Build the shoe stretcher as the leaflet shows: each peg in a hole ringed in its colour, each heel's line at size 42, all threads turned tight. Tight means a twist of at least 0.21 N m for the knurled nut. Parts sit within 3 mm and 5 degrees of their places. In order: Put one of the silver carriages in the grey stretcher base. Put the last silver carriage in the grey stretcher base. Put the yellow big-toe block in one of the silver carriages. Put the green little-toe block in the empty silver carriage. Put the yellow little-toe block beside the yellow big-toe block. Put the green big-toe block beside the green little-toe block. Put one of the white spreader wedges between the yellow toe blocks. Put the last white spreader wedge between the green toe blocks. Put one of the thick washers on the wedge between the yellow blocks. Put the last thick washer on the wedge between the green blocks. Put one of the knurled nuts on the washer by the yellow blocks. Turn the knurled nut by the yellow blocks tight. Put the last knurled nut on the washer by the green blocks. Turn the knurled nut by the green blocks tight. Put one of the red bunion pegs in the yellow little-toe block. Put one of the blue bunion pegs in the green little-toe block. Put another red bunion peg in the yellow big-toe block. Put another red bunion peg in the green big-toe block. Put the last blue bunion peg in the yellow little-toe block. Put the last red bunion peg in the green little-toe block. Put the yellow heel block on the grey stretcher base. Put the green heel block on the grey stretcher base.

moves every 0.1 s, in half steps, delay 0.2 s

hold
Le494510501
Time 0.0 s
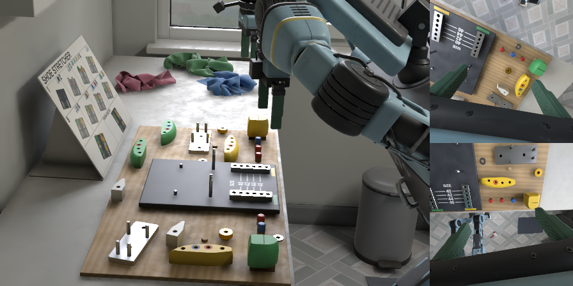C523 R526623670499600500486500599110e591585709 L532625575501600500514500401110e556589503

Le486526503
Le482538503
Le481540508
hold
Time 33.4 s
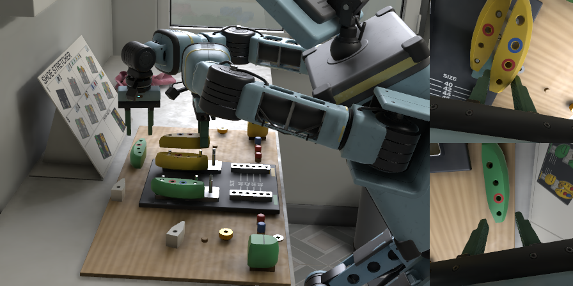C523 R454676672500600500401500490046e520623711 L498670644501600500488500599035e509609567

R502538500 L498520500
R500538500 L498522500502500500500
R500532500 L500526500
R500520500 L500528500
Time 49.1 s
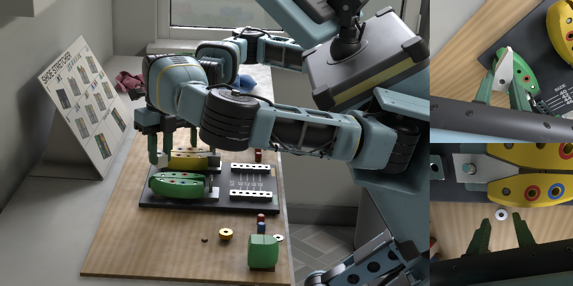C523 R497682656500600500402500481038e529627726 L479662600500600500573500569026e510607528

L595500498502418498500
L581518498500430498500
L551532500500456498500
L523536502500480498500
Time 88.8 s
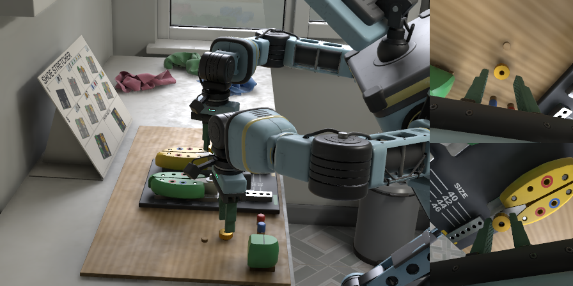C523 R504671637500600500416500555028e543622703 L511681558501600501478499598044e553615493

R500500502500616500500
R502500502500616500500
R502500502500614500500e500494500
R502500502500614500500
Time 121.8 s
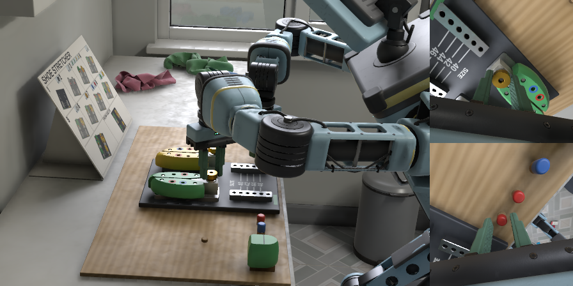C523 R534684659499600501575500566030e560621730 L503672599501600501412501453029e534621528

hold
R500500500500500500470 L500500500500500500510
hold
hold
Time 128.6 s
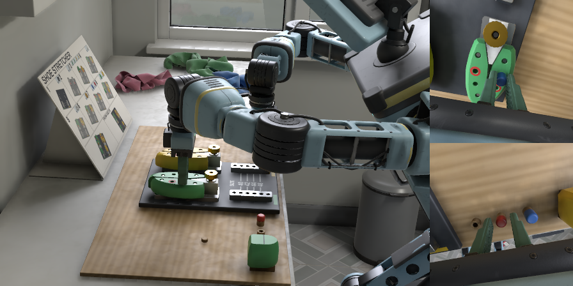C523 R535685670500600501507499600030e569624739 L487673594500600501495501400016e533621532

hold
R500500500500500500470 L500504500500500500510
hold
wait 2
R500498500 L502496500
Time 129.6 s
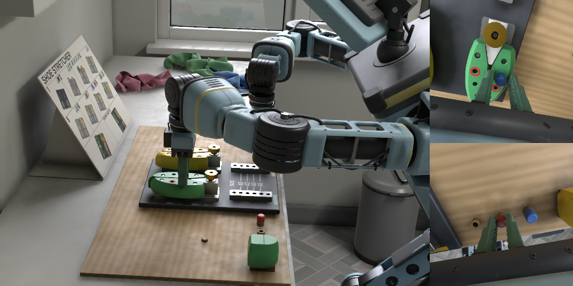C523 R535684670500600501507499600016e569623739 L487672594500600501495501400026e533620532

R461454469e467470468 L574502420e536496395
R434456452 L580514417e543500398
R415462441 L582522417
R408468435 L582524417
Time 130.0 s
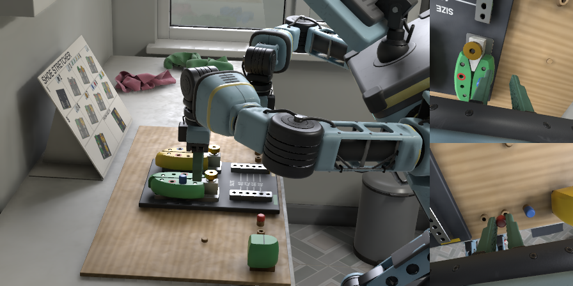C523 R529673666500600500507500600016e563617732 L499666581499600501495501400030e540617512

R403474431 L582526417
R401476430 L580526419
R403480429 L573526427
R401484430e457492394 L565528434
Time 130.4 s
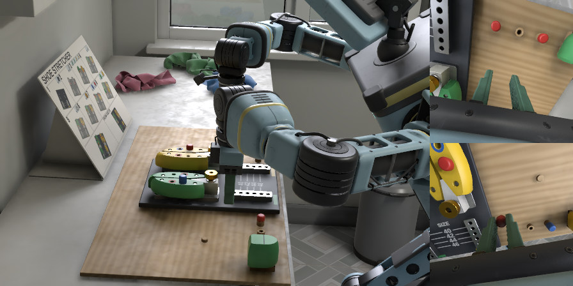C523 R509667652501600500507500600016e549615714 L517671563499600501495501400030e554621492

R406494435e463498393 L546528452
R415502441e472502398 L529526470
R439518459 L514516487
R465528476 L506506497
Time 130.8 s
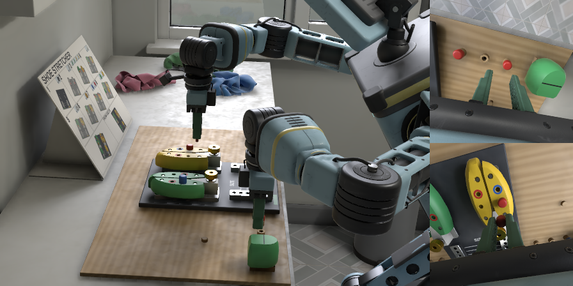C523 R491664639501600500507500600016e542614696 L528676552499600501495501400030e563624483

R484522493
hold
hold
hold
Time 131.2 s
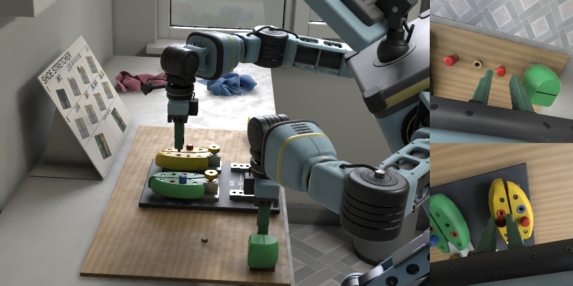C523 R482667633500600500507500600016e539616684 L530679550500600500495500400030e565625481

R500506500 L500510500e500496500
R500510500 L500520500
R500512498 L500526500
R500514498 L500526500
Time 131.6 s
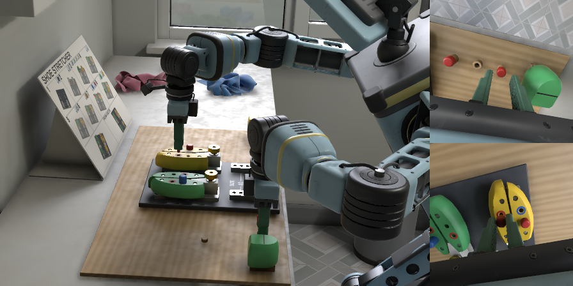C523 R482668633500600500507500600016e539617684 L530680550500600500495500400030e565624481

R500516500 L500520500
R500516500 L500514500
R500512500
R500510500
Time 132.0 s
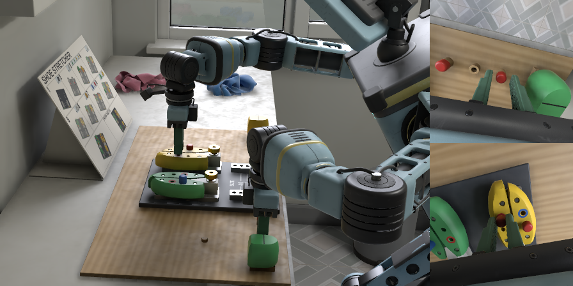C523 R482671633500600500507500600016e539618684 L530685550500600500495500400030e565626481

R500508500
hold
L500500500
hold
R500502500500500500510 L500500500500500500470
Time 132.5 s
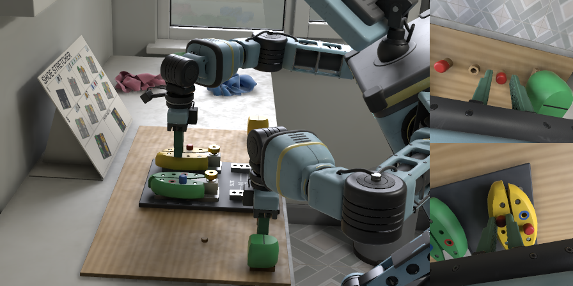C523 R482673633500600500507500600016e539619685 L530685550500600500495500400030e565626481

hold
hold
hold
R500494502 L500498500
R500468502 L500488500
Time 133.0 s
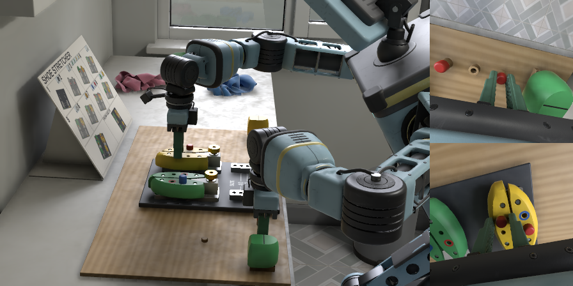C523 R482673633500600500507500600026e539619685 L530685550500600500495500400016e565626481

R507442507500500500504 L498474500
R535454532 L495466507
R564480559e524482599 L491462514
R581502578e534492620 L474462536
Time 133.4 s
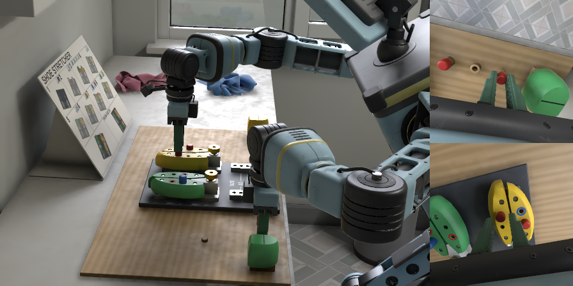C523 R483665634499600500507500600030e540615689 L529681550500600501495501400016e565625481

R590510584e544500622 L455462560
R597518589 L436464580
R597520589 L428468592
R599522591e572508606 L425474598e427480596
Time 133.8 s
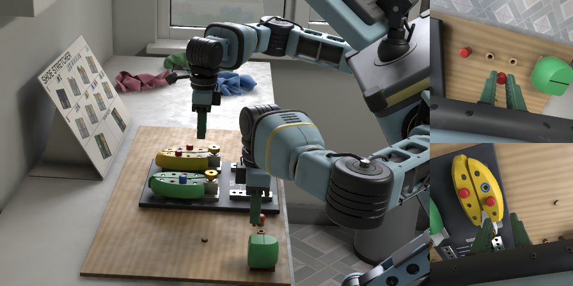C523 R501666651499600500507500600030e550615715 L522673560500600500495500400016e553621492

R599522589e581508600 L424476601e435478604
R594522585e585512589 L424478599
R587524579 L424480599
R572528563500498498500 L427488594
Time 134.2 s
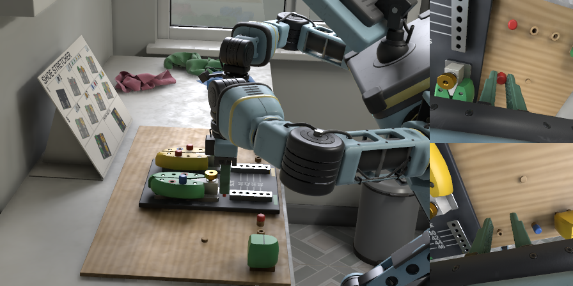C523 R522670670499600500507500600030e567617736 L506667581501600500495500400016e539617515

R550528545 L432496589
R527520525 L444508570
R510510510 L462522546
L478522523
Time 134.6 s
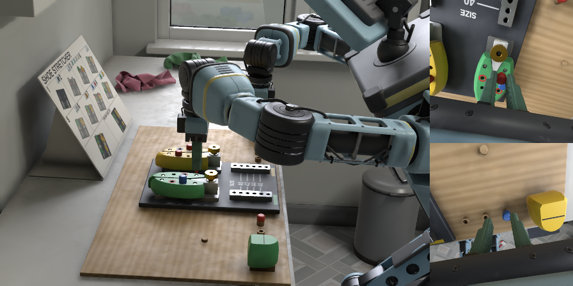C523 R535676682499600500506500600030e579621746 L492665601501600500495500400016e533616538

R502500498 L493512505
hold
hold
R498502500
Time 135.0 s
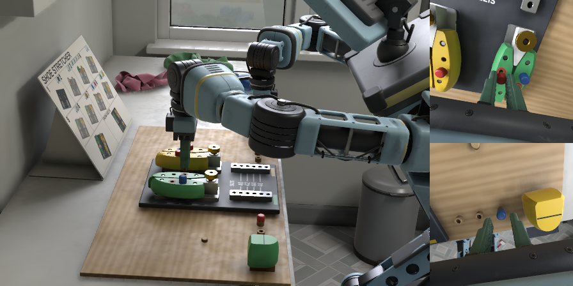C523 R536677682499600500506500600030e579621746 L488668605500600500495500400016e532618542

R498512500 L498504500
R500524500 L498510500
R502530500 L498514500
R500528502 L500514500
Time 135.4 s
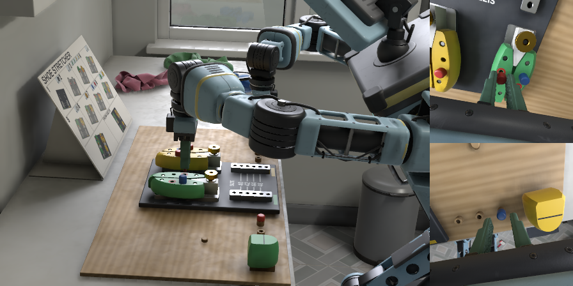C523 R536678682499600500506500600030e579622746 L488669605500600501495501400016e532618542

R500522500 L500514500
R500516500 L500514498
R500508500 L500514498
L500512500
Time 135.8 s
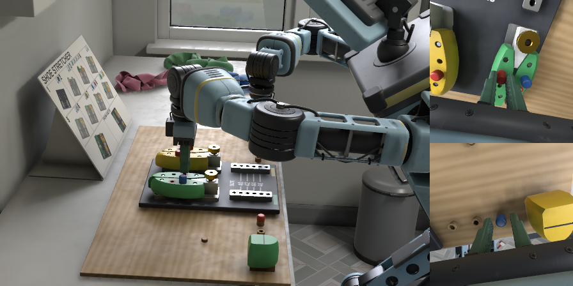C523 R536684682499600500506500600030e579624746 L487672606500600501495501400016e532620542

R500500500
hold
hold
R500500500500500500470 L500502500500500500510
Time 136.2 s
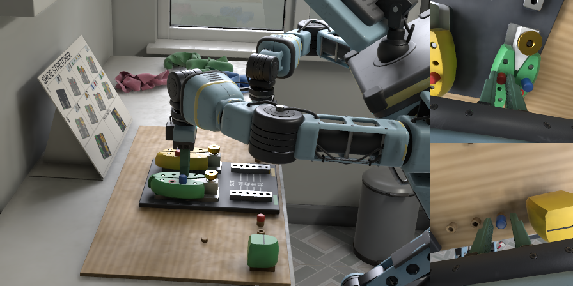C523 R536684682499600500506500600030e579624746 L487674605500600501495501400016e532621541

hold
hold
hold
R500494500 L502482500
R500482500 L502450500
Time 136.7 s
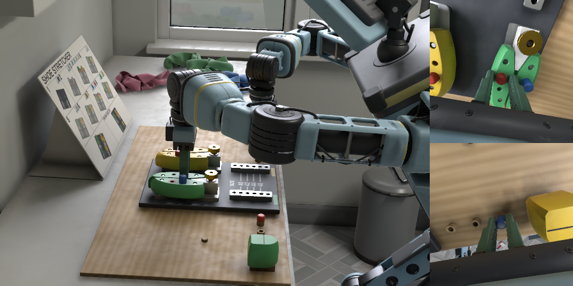C523 R536684682499600500506500600016e579624746 L487674605500600500495500400026e532621541

R495468497 L523440483500500500504
R488462490 L561458456
R469460476e467476478 L590484431e522484396
R443460456e443470460 L600506425
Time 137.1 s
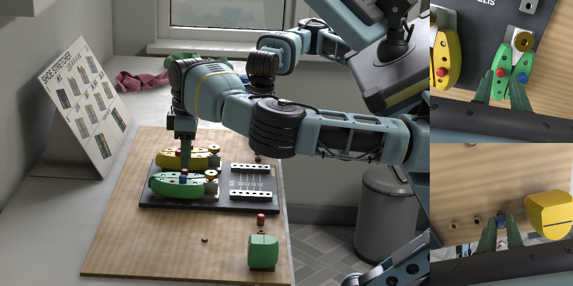C523 R536681682499600500506500600016e579623746 L489666604500600501495501400030e532617539

R421464442 L601520425
R409470432 L603530425
R405472429 L598534430
R404472425 L591542435
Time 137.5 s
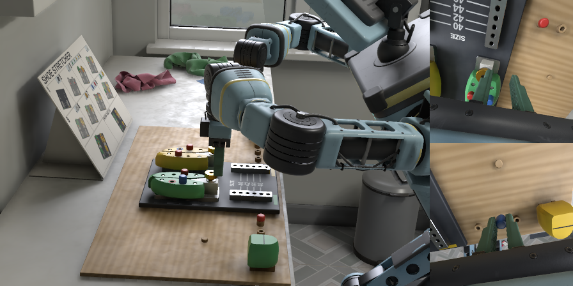C523 R525672674500600500506500600016e568618737 L510666589499600500495500400030e538616517

R402476427 L572546449e537516440
R402480427 L545546469e524514465
R405484429 L522534486e511516484
R410490434 L507518495
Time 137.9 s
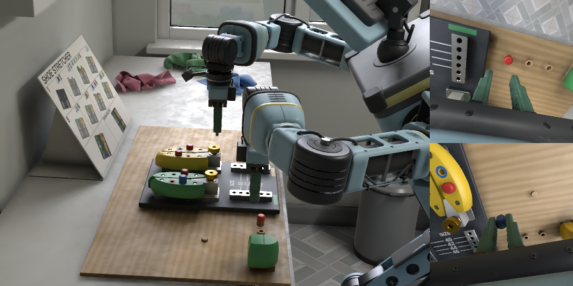C523 R501666656500600500506500600016e548615713 L529675575499600500495500400030e548621499

R428504447
R455522468
R477524486
R491514498
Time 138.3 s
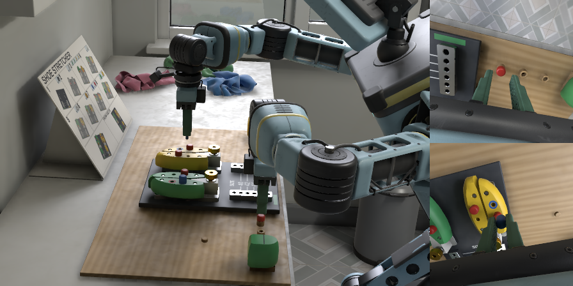C523 R485665643500600500506500600016e541616694 L531679573500600500495500400030e548622498

hold
hold
hold
R500506500 L500510500
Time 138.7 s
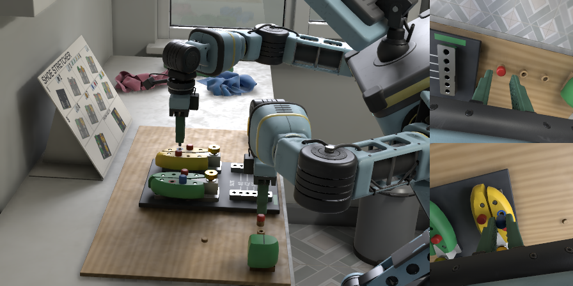C523 R483667643500600500506500600016e541617693 L531678574500600500495500400030e548622498

R500510500 L500522500
R500512500 L502526500
R498512500 L500524500
R500514500e500498500 L500518500
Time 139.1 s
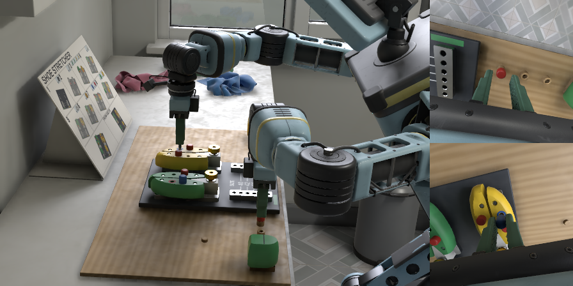C523 R483669643500600500506500600016e541618693 L531682574500600500495500400030e548624498

R500516500 L500514500
R500520500 L500508500
R500512500
R500506500
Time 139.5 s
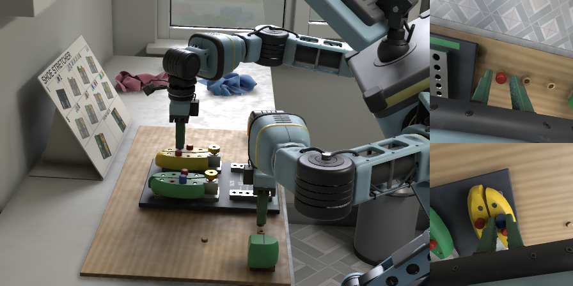C523 R483672643500600500506500600016e541618693 L531685574500600500495500400030e548626498

hold
hold
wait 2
R500504500500502500510 L500500500500500500470
hold
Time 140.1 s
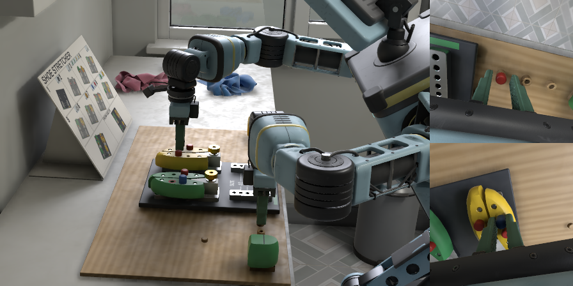C523 R483673643499600500506500600016e541619693 L531685574500600500495500400030e548626498

hold
hold
R500494500 L500498500
R500468502 L500486500
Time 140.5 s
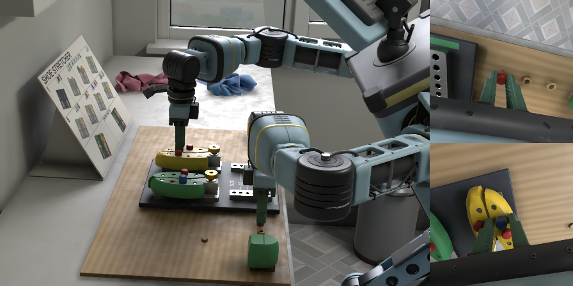C523 R483673643499600500507500600026e541619693 L531685574500600500495500400016e548626498

R505444507500500500540 L498472500
R533450534500500500540 L491462504
R562474567500500498540 L476456511
R576490587500500498528 L446450525
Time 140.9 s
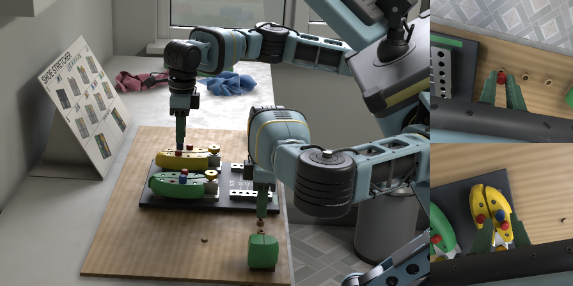C523 R485665645499600500507500600044e542615697 L530680574500600501495501400016e548624498

R580498588e554492610 L417452537e467472551
R582502588 L397456545e462474567
R584504587 L387462549e459480581
R585504589 L383466549e462482587
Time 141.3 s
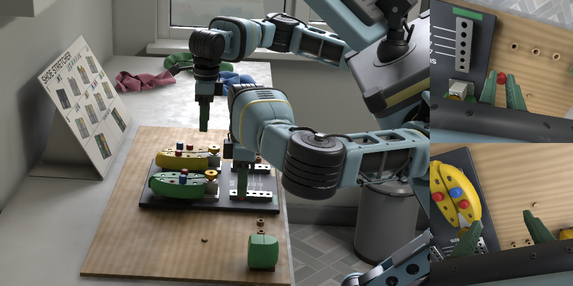C523 R500663662499600500507500600072e550614716 L517671580501600500495500400016e544620505

R583506590 L385472549
R583506590 L389480548
R582508586 L400496542
R577510581 L434520527
